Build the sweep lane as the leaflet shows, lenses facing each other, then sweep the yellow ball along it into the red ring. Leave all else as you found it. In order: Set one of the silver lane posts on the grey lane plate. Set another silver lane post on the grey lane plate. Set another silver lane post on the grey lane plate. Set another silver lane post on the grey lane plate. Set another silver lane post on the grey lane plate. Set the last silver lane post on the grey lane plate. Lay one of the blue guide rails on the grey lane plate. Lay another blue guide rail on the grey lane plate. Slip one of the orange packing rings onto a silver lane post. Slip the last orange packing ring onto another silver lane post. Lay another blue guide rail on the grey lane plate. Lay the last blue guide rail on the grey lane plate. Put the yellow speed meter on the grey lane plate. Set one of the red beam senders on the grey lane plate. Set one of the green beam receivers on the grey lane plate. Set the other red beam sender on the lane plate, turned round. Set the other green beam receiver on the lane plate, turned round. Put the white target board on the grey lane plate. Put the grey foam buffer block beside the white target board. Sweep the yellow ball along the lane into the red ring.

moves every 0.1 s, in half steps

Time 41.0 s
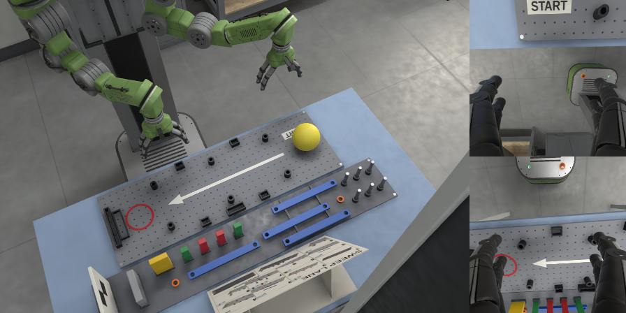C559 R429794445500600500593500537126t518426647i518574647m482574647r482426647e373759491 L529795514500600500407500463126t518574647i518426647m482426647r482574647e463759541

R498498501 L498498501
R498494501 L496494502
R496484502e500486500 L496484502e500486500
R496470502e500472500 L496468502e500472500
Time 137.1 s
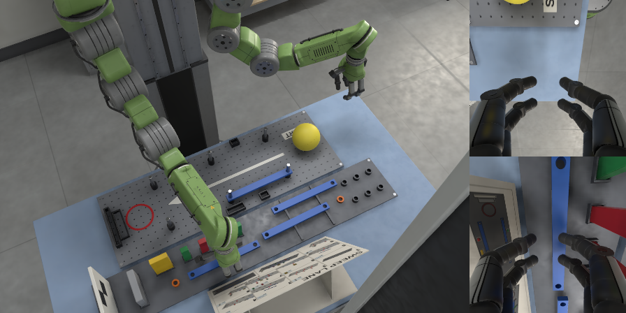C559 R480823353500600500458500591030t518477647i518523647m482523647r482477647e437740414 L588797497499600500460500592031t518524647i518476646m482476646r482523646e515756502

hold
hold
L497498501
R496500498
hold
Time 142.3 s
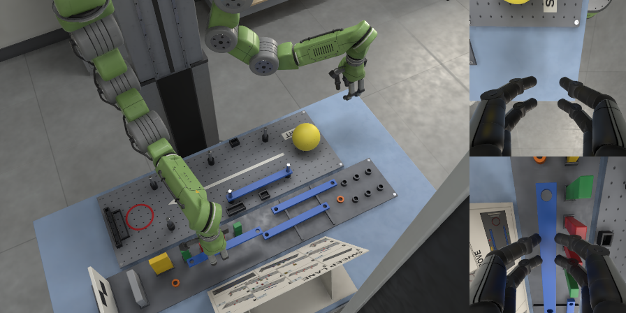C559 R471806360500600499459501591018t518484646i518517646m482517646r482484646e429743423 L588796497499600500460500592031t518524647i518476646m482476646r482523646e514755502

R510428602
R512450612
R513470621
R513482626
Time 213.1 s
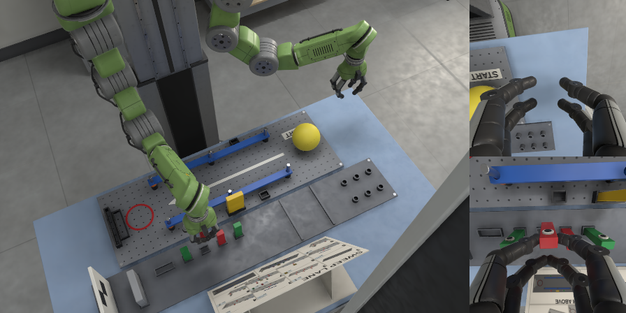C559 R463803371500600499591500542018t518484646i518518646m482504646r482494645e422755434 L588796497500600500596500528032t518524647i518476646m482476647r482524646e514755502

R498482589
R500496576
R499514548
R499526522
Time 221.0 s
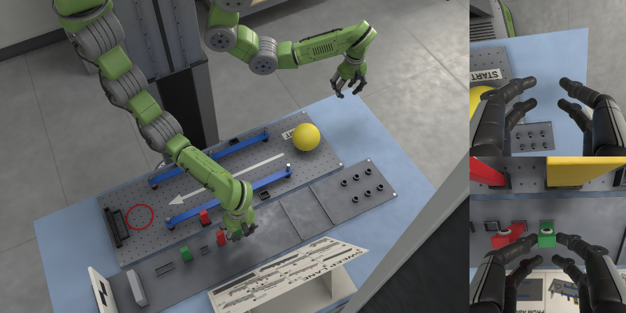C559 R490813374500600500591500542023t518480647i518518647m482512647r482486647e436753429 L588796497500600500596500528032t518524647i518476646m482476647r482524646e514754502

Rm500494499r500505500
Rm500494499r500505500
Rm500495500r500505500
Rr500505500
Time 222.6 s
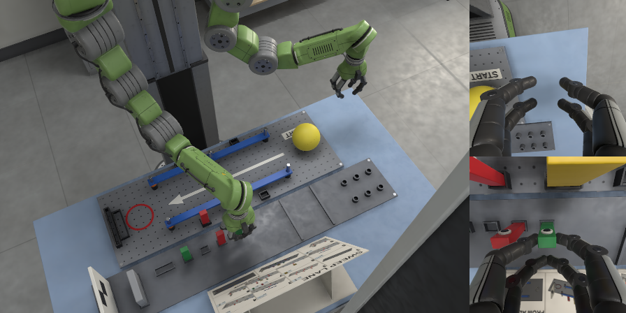C559 R490813374500600500591500542018t518483646i518516646m482504645r482494645e436753429 L588796497500600500596500528032t518524647i518476646m482476647r482524646e514754502

hold
hold
hold
R497480501
R500462504
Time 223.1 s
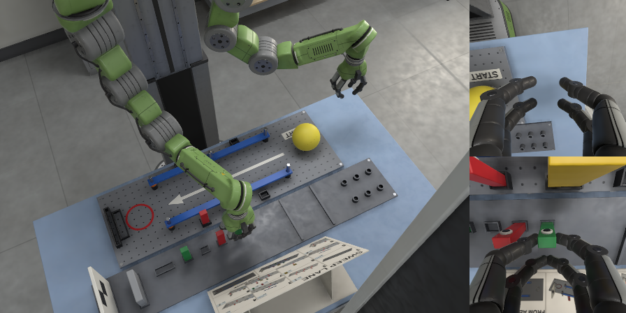C559 R490811374500600500591500542018t518483646i518516646m482504645r482494645e436752429 L588796497500600500596500528032t518524647i518476646m482476647r482524646e514754502

R510452517
R522452536
R541458561
R556468586
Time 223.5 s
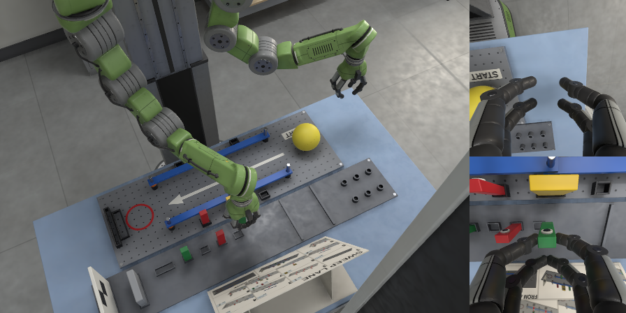C559 R495802381500600500591500542018t518483646i518516646m482504645r482494645e438751432 L588796497500600500596500528032t518524647i518476646m482476647r482524646e514754502

R566476599
R567484601
R559500591
R547514573
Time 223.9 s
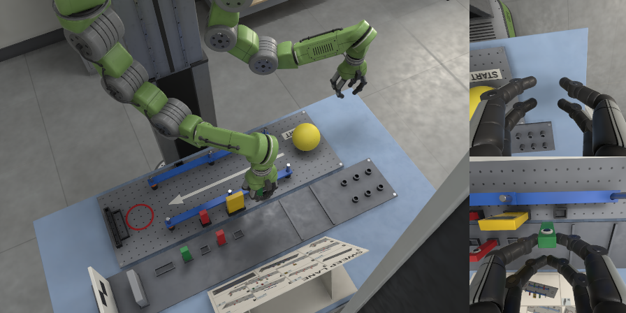C559 R508798400500600500591500542018t518483646i518516646m482504645r482494645e443751440 L588796497500600500596500528032t518524647i518476646m482476647r482524646e514754502

R527530544
R509534519
R498524504
hold
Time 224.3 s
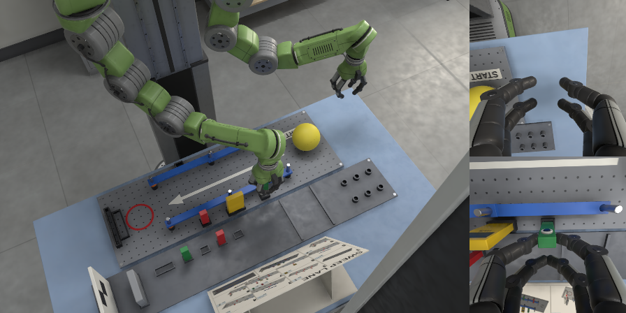C559 R513805408499600500591501542018t518483646i518516646m482504645r482494645e445752442 L588796497500600500596500528032t518524647i518476646m482476647r482524646e514754502

hold
hold
R497500501
R499502502
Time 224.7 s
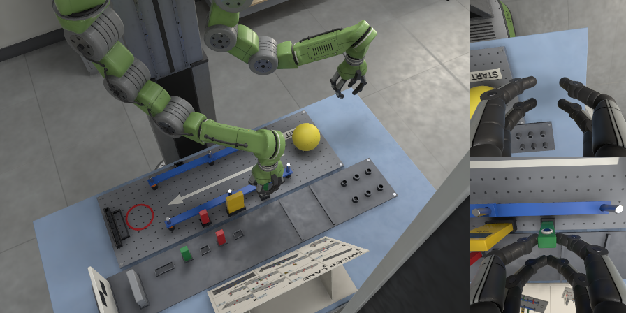C559 R513805408500600500591500542018t518483646i518516646m482504645r482494645e444753442 L588796497500600500596500528032t518524647i518476646m482476647r482524646e514754502

R498504499
R497504501
R497504501
R497504501
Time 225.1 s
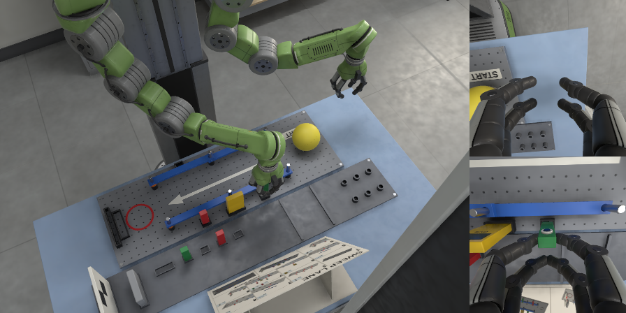C559 R513807408500600500591500542018t518483646i518516646m482504645r482494645e444753442 L588796497500600500596500528032t518524647i518476646m482476647r482524646e514754502

R497506501
R497508501
R497510501
R497512501
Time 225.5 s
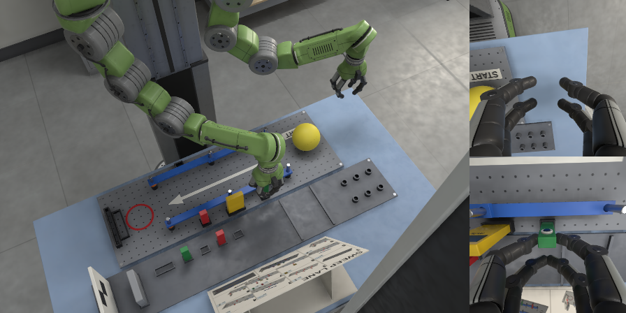C559 R513808408500600500591500542018t518483646i518516646m482504645r482494645e444753442 L588796497500600500596500528032t518524647i518476646m482476647r482524646e514754502

R497510501
R497508501
R497508501
R497506501
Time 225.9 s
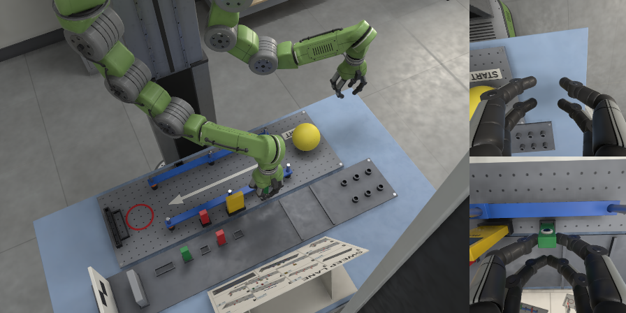C559 R513811408500600500591500542018t518483646i518516646m482504645r482494645e444754442 L588796497500600500596500528032t518524647i518476646m482476647r482524646e514754502

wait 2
Rt500518492i500473487m500476486r500524486
Rt500507498i500489497m500490496r500510496
Rt500499500i500501500m500501500r500499500
Rt500499500
Rt500499499i500501499m500501499r500499499
Rt500498499i500501499m500502499r500499499
Rt500495500i500504500m500506500r500494500
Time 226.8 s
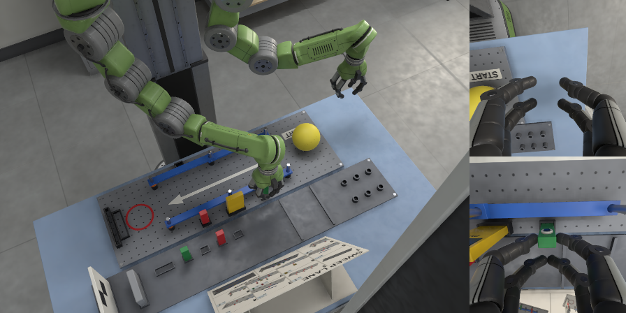C559 R513811408500600500591500542023t518480646i518519646m482506646r482491646e444754442 L588796497500600500596500528032t518524647i518476646m482476647r482524646e514754502

Rt500492500i500508500m500515500r500486500
Rt500495500i500506500m500516501r500486501
Rt500499500i500502500
Rt500502501
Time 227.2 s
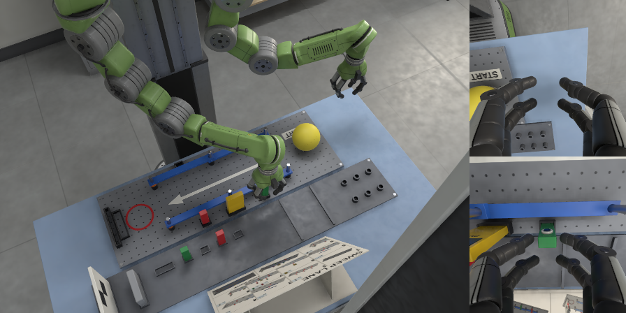C559 R513811408500600500591500542036t518474646i518525646m482521646r482478646e444754442 L588796497500600500596500528032t518524647i518476646m482476647r482524646e514754502

hold
Rt500502500
hold
hold
R497482501
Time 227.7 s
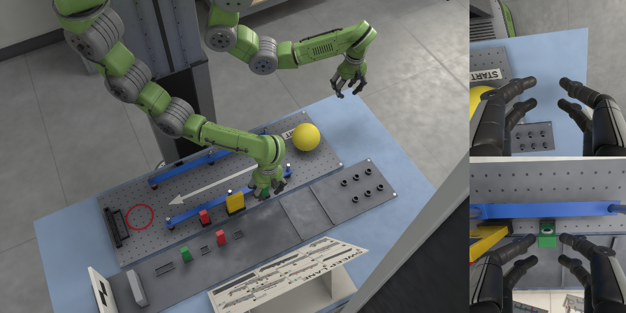C559 R513811408500600500591500542032t518476646i518524646m482523646r482477646e444754442 L588796497500600500596500528032t518524647i518476646m482476647r482524646e514754502

R497462501
R497444501
R497438501
R497442501
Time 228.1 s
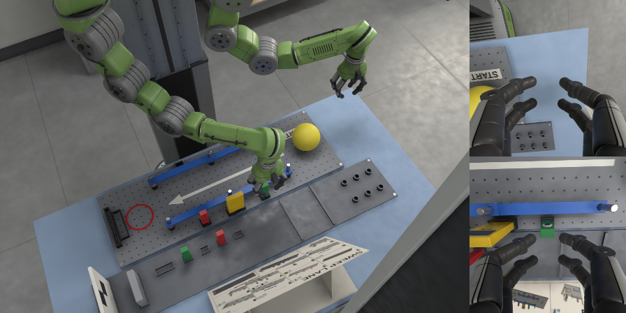C559 R513801408500600500591500542032t518476646i518524646m482523646r482476646e445752442 L588796497500600500596500528032t518524647i518476646m482476647r482524646e514754502

R497456501
R497476501
hold
hold
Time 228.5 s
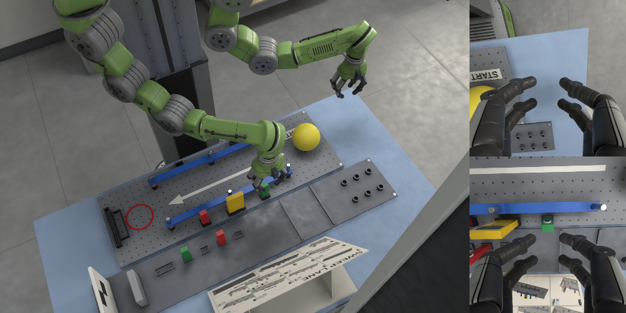C559 R513795408500600500591500542032t518476646i518524646m482523646r482476646e446750441 L588796497500600500596500528032t518524647i518476646m482476647r482524646e514754502

B500499500
B496493500
R497498501 B489481500
B482468500
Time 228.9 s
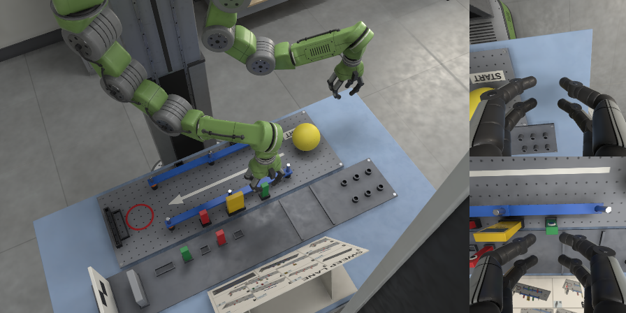C559 R509796408499600500591501542032t518476646i518524646m482523646r482476646e442750442 L584798497499600500596501528032t518524647i518476646m482476647r482524646e509754502

B476458500
B473452500
B471449500
B472451501
